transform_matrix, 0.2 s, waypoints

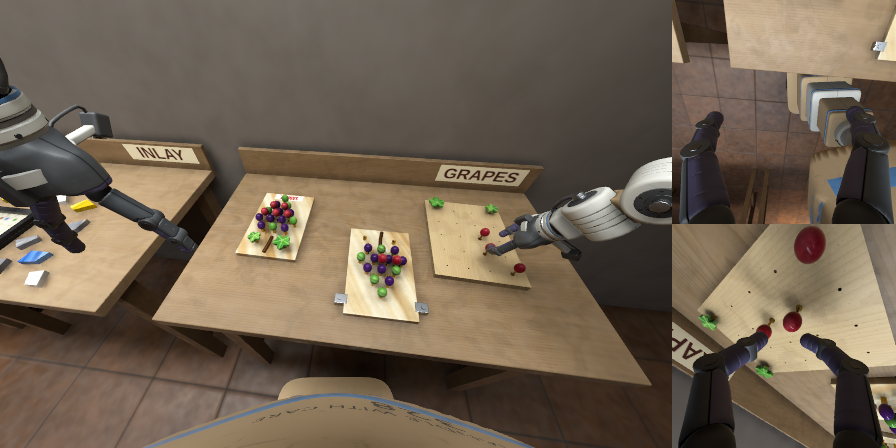R 454 -431 89, 46 -2 -89, -61 72 -33, 34, tips 0 -25 146, 0 25 147. L 274 269 321, 0 0 -100, 0 -100 0, 126, tips 0 75 146, 0 -74 147. Base. Camera 97 -2 558, 67 0 -75, -1 -100 0
right matrix: -0.648 -0.607 0.459 0.454 -0.690 0.724 -0.017 -0.431 -0.322 -0.328 -0.888 0.089; gripper: 0.034; thumb: 0.000 -0.025 0.146; index: 0.000 0.025 0.147
left matrix: 1.000 0.000 -0.002 0.274 0.000 -1.000 0.001 0.269 -0.002 -0.001 -1.000 0.321; gripper: 0.126; thumb: 0.000 0.075 0.146; index: 0.000 -0.074 0.147
base: 0.000 0.000 0.000

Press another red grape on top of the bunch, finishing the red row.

right matrix: -0.648 -0.607 0.459 0.454 -0.690 0.724 -0.017 -0.431 -0.322 -0.328 -0.888 0.061; gripper: 0.027; thumb: 0.000 -0.020 0.146; index: 0.000 0.020 0.147
left matrix: 1.000 0.001 0.000 0.274 0.001 -1.000 0.001 0.270 0.000 -0.001 -1.000 0.321
